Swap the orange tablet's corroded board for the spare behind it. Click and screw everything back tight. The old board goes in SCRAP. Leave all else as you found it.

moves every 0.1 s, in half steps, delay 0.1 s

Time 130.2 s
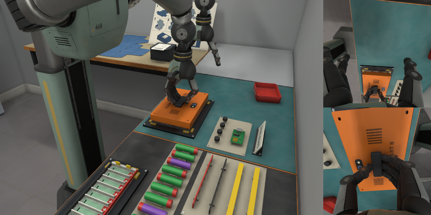C531 R517601441500600500409500542018t500481644i523518646m500518646r477518646e486498382 L542586500500600500591500458126t500576645i523398629m500426646r477399631e535488568

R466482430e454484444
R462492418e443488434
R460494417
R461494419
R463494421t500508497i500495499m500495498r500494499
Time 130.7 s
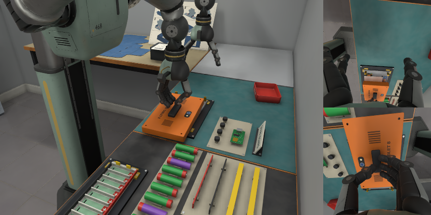C531 R509597424500600501409500542000t500494639i523511644m500510644r477511643e473494367 L541586499500600500591500458126t500576645i523398629m500426646r477399631e535488568

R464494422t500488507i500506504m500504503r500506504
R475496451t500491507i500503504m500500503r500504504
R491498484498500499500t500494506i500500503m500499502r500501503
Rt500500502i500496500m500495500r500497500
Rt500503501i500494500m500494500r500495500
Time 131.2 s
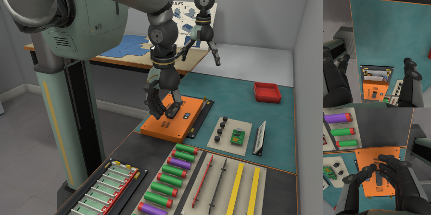C531 R502596409500600501409500542004t500489644i523511647m500511647r477512647e460495356 L541586499500600500591500458126t500576645i523398629m500426646r477399631e535488568

Rt500504500i500494500m500494500r500495500
Rt500504500i500496500r500496500
R499498502t500502500i500499500m500498499
R502500508501500498500t500495500i500507500m500505499r500505500
R504500515t500486500i500516500m500514499r500516500
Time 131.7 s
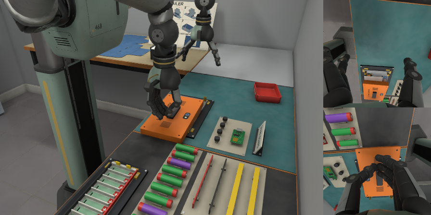C531 R502596409500600500409500542000t500492645i523505647m500507648r477505646e460495356 L541586499500600500591500458126t500576645i523398629m500426646r477399631e535488568

R507500522503500499500t500481500i500520500m500519500r500520501
R510500528504502498500m500515500r500516500
R512502535505502496500i500509500
R514502536505500496500
R513502538504500498500
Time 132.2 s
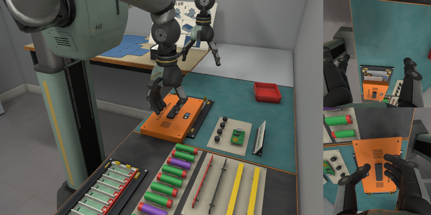C531 R505596416502600503410501543033t500474645i523525647m500525647r477525647e464496358 L541586500500600500591500458126t500576645i523398629m500426646r477399631e535488568

R514504536504502498500
R512506532504502498500
R507508525504500498500
R504510515504500498500
R502510508
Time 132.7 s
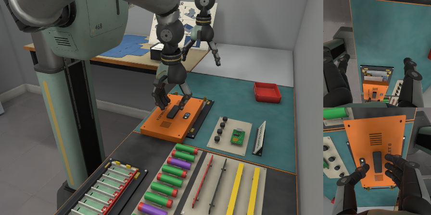C531 R509598425504600506410501543036t500472645i523526647m500526647r477527646e470498362 L541586500500600500591500458126t500576645i523398629m500426646r477399631e535488568

hold
hold
hold
R497510501501500498500
R496520502499500497500e506508502
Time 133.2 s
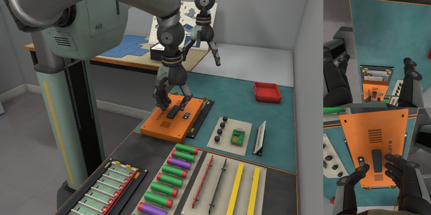C531 R510599426504600507410501544036t500472645i523526647m500526647r477527646e471499363 L541586500500600500591500458126t500576645i523398629m500426646r477399631e535488568

R497522501499500497500e506508502
R499518502
hold
R497502501
Rt500504500i500496500m500496500r500497500
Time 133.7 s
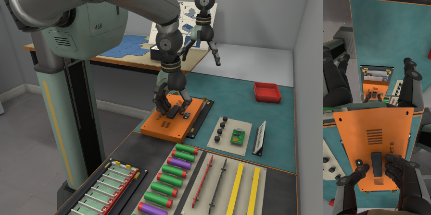C531 R510604426506600507410502544036t500472645i523526647m500526647r477527646e472501363 L541586500500600500591500458126t500576645i523398629m500426646r477399631e535488568

Rt500506500i500495500m500495500r500495500
Ri500495500m500495500
Rt500506500i500495500m500495500r500495500
Rt500506500i500495500m500495500r500495500
Rt500506499i500495500m500495500r500495500
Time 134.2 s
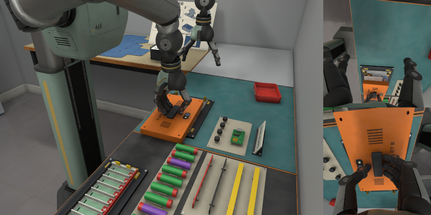C531 R510604426506600507410503544026t500477645i523521647m500520647r477521646e472501363 L541586500500600500591500458126t500576645i523398629m500426646r477399631e535488568

Rt500506500i500495500m500500499r500495500
Rt500502500i500499500m500499500r500499500
Rt500509497i500496499m500495499r500497499
Rt500516493i500492497m500490497r500492497
Rt500522490i500488496m500488496r500489496
hold
Rm500488496r500489496
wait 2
R497480501
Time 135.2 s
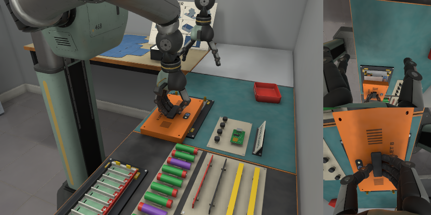C531 R510604426506600507410502544018t500482645i523518646m500518646r477518646e472501363 L541586500500600500591500458126t500576645i523398629m500426646r477399631e535488568

R496460495
R487462474
R476476454497500501500
R472486442496500502500
R473492440
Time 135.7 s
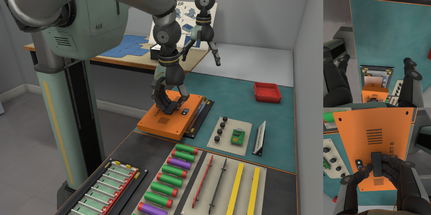C531 R507597421506600506410502544018t500482645i523518646m500518646r477518646e466497359 L541586500500600500591500458126t500576645i523398629m500426646r477399631e535488568

R473494440498498503500e451496469
R473494440e451496473
R472494442496500502500e452498474
R470494441496500502500e451502476
R472494442496498502500e453504477
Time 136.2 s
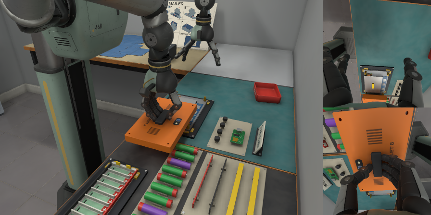C531 R500596405503600504410501543018t500482645i523518646m500518646r477518646e452497350 L541586500500600500591500458126t500576645i523398629m500426646r477399631e535488568

R473494440496500502500e452506479
R473494440496500502500e452506481
R474496443496500502500e454508483
R475494449e457504488
R480494459499498502500
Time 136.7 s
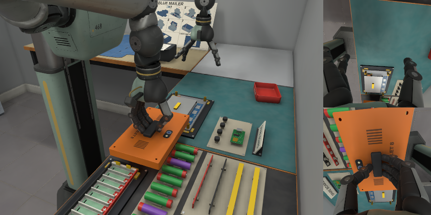C531 R493595388501600501409500542018t500482645i523518646m500518646r477518646e437498344 L541586499500600500591500458126t500576645i523398629m500426646r477399631e535488568

R488496475
R496498492497500501500
hold
hold
hold
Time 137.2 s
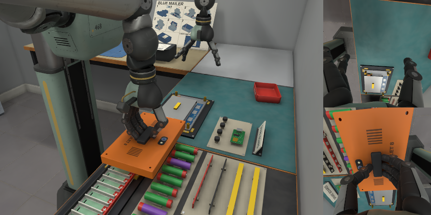C531 R490594382500600500409500542018t500482645i523518646m500518646r477518646e432499343 L541586499500600500591500458126t500576645i523398629m500426646r477399631e535488568

hold
hold
R498498503
hold
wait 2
L499488502
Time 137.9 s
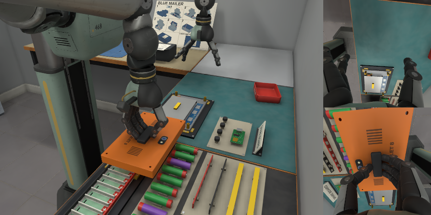C531 R490594382500600500409500542018t500482645i523518646m500518646r477518646e432499343 L541586499500600500591500458126t500576645i523398629m500426646r477399631e535488568

L497478501
L495474494
L490476486t500498500m500502500r500498498
L484490470t500494500m500506500
L477508455t500491500m500509500
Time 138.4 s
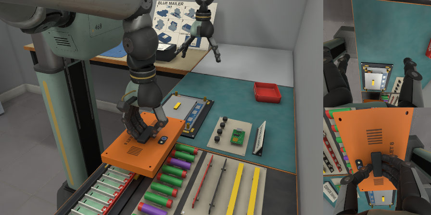C531 R490594382500600500409500542018t500482645i523518646m500518646r477518646e432499343 L541581498500600500591500458126t500575645i523398629m500427646r477400631e534486567

L474516450501500503500t500490500m500510500
L474518450t500490500m500510500e519494438
R499498502 L474518450t500491500m500510500
L474518450t500493500m500510500
L474518450499500502500t500494500m500511500
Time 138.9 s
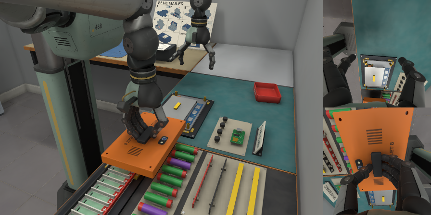C531 R490594382500600500409500542018t500482645i523518646m500518646r477518646e432499343 L534585484499600501591501458102t500561645i523398629m500442647r477400632e539484552

L474518450t500494499m500511499
L474518450502500501500t500493499m500511495
L474518450t500492499m500511490
Rt500520492i500488496 L475518451499500502500t500492500m500511487e505508440
L475518451t500491497m500510489e502508441
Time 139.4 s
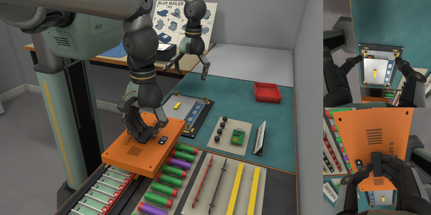C531 R490594382500600500409500542018t500482645i523518646m500518646r477518646e432499343 L527591470498600502591503458074t500552645i523398629m500460642r477400632e542486534

L475518451t500491494m500510494
L474518450499500502500t500491490m500510497
L474518450t500491488m500510499
L475518451t500490489m500505499
L476518454500502500500t500491493m500505500
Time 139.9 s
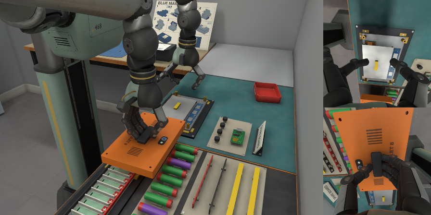C531 R490594382500600500409500542018t500482645i523518646m500518646r477518646e432499343 L520596456496600502591504458044t500537636i523398629m500476631r477400632e543489517

L476518457t500492497
L480516462499500502500t500494500
L484516470t500494501
L490516483t500494501e494510474
L493516495500500500500
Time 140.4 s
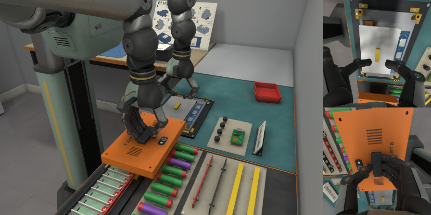C531 R490594382500600500409500542018t500482645i523518646m500518646r477518646e432499343 L514602444496600502591505458028t500526629i523398629m500481631r477400632e541494504

Lt500498500
L501502503t500499499i500501501m500504499r500498498
L501500503i500499500m500501500r500497497
hold
Lt500498500
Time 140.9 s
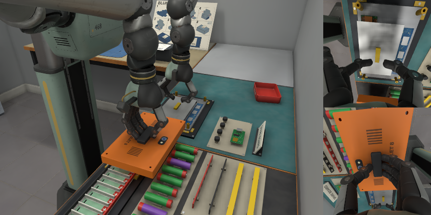C531 R490594382500600500409500542018t500482645i523518646m500518646r477518646e432499343 L514604443495600502591505458022t500522629i523398629m500483630r477401632e540495502

Lm500499500
L499498504
hold
L499498504
hold
hold
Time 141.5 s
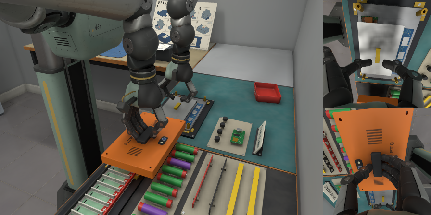C531 R490594382500600500409500542018t500482645i523518646m500518646r477518646e432499343 L514604443495600502591505458021t500520629i523398630m500482630r477401632e540495502

L498506503
L498514503
L499516502
L499516502
L498516503
L499516504
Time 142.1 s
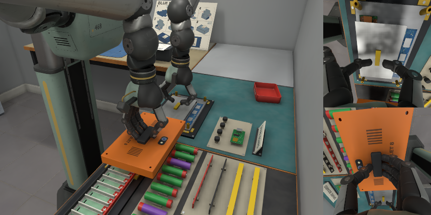C531 R490594382500600500409500542018t500482645i523518646m500518646r477518646e432499343 L514607443495600502591505458021t500520629i523398630m500482630r477401632e541497501

L501512503
L499508502
L498504503
hold
hold
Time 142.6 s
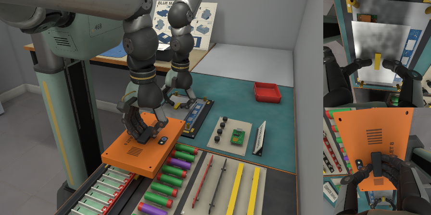C531 R490594382500600500409500542018t500482645i523518646m500518646r477518646e432499343 L514611443496600502591505458021t500520629i523398630m500482630r477401632e541499500

Lt500499500m500502500
Lt500495500m500505500
hold
Lm500505500
Lt500497500m500505500
Lt500497500m500505500
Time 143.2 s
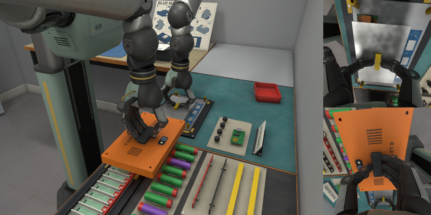C531 R490594382500600500409500542018t500482645i523518646m500518646r477518646e432499343 L514611443496600502591505458011t500516629i523398630m500487630r477401632e541499500

Lt500497500m500505500
Lt500497498m500507496r500497498
L499500502t500488492i500502502m500521485r500500499
Lt500480485i500505504m500530472r500503503
L499498502t500478483i500508506m500532469r500506505
L499494502t500477482i500507505m500534467r500506505
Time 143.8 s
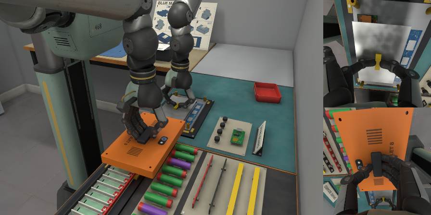C531 R490594382500600500409500542018t500482645i523518646m500518646r477518646e432499343 L514611444496600502591505458006t500514628i523400632m500490630r477401632e541499500

L499488502t500477482i500507505r500506505
L499482502i500507504r500507505
L499478502t500476480i500507504m500534465r500506504
L499476502i500507504r500503502
L501482506i500507504m500534464r500503502
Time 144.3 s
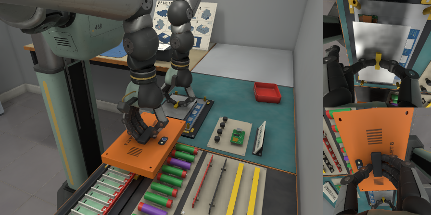C531 R490594382500600500409500542018t500482645i523518646m500518646r477518646e432499343 L514608443495600502591505458005t500514630i523412640m500491632r477410640e541498501

L507478515i500507504r500503502
L514474529
L528478554501500503500i500504502r500501500e511480558
L541486577e514484578
L548494589r500501500e515492588
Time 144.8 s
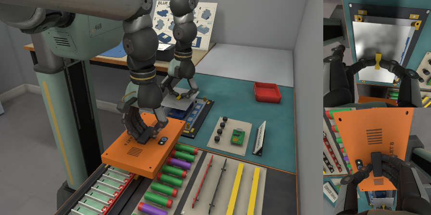C531 R490594382500600500409500542018t500482645i523518646m500518646r477518646e432499343 L517602450495600502591506458005t500514630i523421645m500491632r477414642e542493509

L550498590502500501500r500504502e512498591
L550500590e508500593
L550498590502500501500r500504502e502502592
L550502590e497502588
L547508586501500503500r500503501e497520588
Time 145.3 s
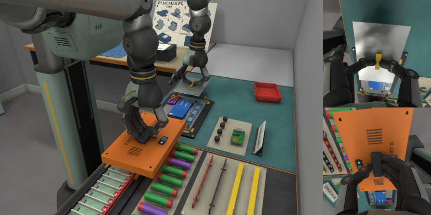C531 R490594382500600500409500542018t500482645i523518646m500518646r477518646e432499343 L532602474494600503590507458005t500514630i523422645m500491632r477418644e545492536

L541526577e501542576
L533544564502500501500r500503501e505554557
L520548538e508554530
L507542515e509542504
L499524502
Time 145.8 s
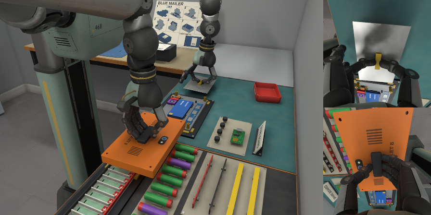C531 R490594383500600500409500542018t500482645i523518646m500518646r477518646e432499343 L542610492492600503590509458005t500514630i523422645m500491632r477422645e546503554

hold
hold
hold
hold
L501500503
L501502503501498498500
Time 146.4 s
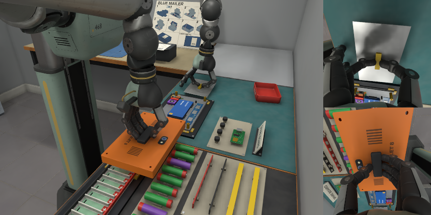C531 R490594382500600500409500542018t500482645i523518646m500518646r477518646e432499343 L542614492492600503590509458005t500514630i523422645m500491632r477422645e546505554

L499506502
L497508501500500500500
L497508501
L499506502
L499508502
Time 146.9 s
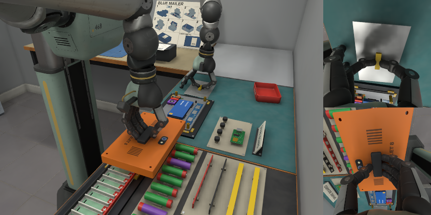C531 R490594382500600500409500542018t500482645i523518646m500518646r477518646e432499343 L542616492492600504591509459005t500514630i523422645m500491632r477422645e547506553

L499498502
hold
hold
hold
L497498501
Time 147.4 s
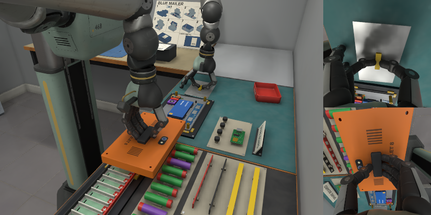C531 R490594382500600500409500542018t500482645i523518646m500518646r477518646e432499343 L542616492492600504591509459005t500514630i523421645m500491632r477422645e547507553

hold
Lt500487491m500522484
Lt500499500i500499500m500501500r500499500
Lt500501500i500499500m500500501r500499500
Li500501500m500499500r500501500
Lt500501500i500501500m500498500r500501500
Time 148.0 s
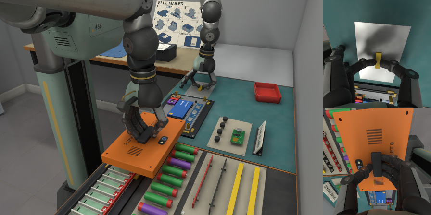C531 R490594382500600500409500542018t500482645i523518646m500518646r477518646e432499343 L542615492492600504591509459006t500515630i523421645m500491632r477422645e547506553

L499500502t500502500
Lt500505500i500498499m500495500r500498499
Lt500507499i500487493m500492499r500490495
Rt500519492i500487495r500488496 Lm500492499r500480488
Lt500502500i500486491m500495499
Li500488491r500488491
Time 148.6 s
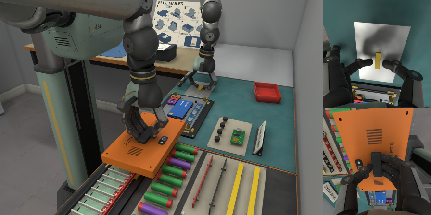C531 R490594382500600500409500542018t500481645i523518646m500518646r477518646e432499343 L542616492492600504591509459021t500521629i523410639m500482631r477408637e547507553

Li500490492r500493495
hold
Li500496497r500497498
hold
hold
L497476501500508500500
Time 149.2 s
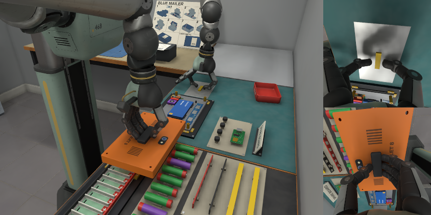C531 R490594382500600500409500542018t500481645i523517646m500518646r477518646e432499343 L542616492492600504591509459022t500520629i523397629m500481631r477398630e547507553

L496452495500520500500t500501500m500499500
L487438476498544499500t500505500m500495500r500499499
L473434455497568498500t500508500m500492500
L461450434498578496500t500511500m500490500e501454425
L452474418497580498500t500512503m500489503e501464403
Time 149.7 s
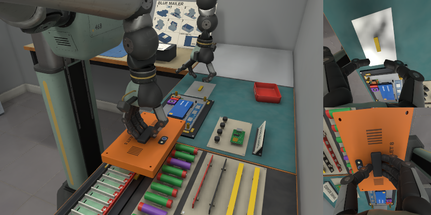C531 R490594382500600500409500542018t500481645i523517646m500518646r477518646e432499343 L539602485496600505567506426032t500525629i523397629m500475631r477399630e546499550

L450490410496582499500
L449496409496582499500m500495502
L449498411496582499500
L448498413496582499500
L450498417494578501500e478490412
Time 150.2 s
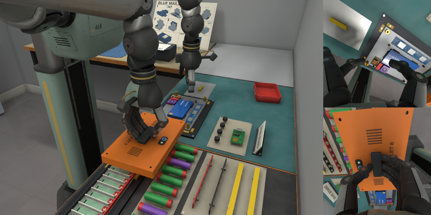C531 R490594382500600500409500542018t500481645i523517646m500518646r477518646e432499343 L525600460500600504495504400052t500536632i523397629m500466634r477399630e545492522

L454500422496572502500
L467508443496554502500
L481516468496534502500
L494512488497516501500
hold
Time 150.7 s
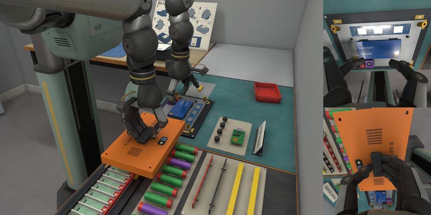C531 R490594382500600500409500542018t500481645i523517646m500518646r477518646e432499343 L516602444500600501446501416052t500536632i523397629m500466634r477399630e540492503

hold
L498498503
hold
Lt500505505i500504504m500495505r500502502
Lt500518512i500513509m500482511r500511508
